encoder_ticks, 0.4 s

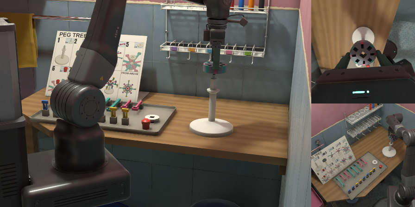R joints -18 32 70 0 78 47, 582 98 246, 0 0 -100, -50 -87 0, 79. Torso joints 421. Base. Camera -300 -1207 609, 43 85 -31, 90 -45 1
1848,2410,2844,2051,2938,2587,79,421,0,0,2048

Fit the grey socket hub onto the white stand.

1848,2413,2852,2051,2926,2587,68,421,0,0,2048
